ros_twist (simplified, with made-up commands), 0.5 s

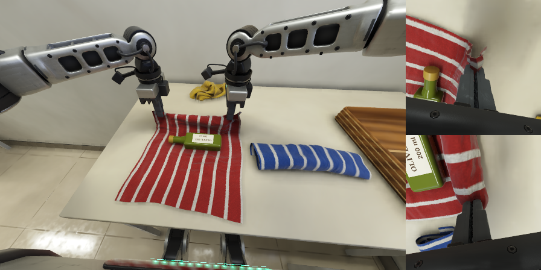R 477 -70 83, -1 0 -100, 100 -2 -1, 2. L 485 173 78, -1 0 -100, 100 -3 -1, 2. Base. Head 3 49. Camera 118 4 385, 66 3 -75, 5 -100 0

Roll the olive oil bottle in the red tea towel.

right_twist: {linear: {x: 0.000, y: 0.000, z: 0.000}, angular: {x: 0.00, y: 0.00, z: 0.00}}
right_gripper: {position: 0.000}
left_twist: {linear: {x: 0.000, y: 0.000, z: 0.000}, angular: {x: 0.00, y: 0.00, z: 0.00}}
left_gripper: {position: 0.000}
cmd_vel: {linear: {x: -0.092, y: 0.000}, angular: {z: 0.001}}
head: {pan: 0.00, tilt: 0.00}
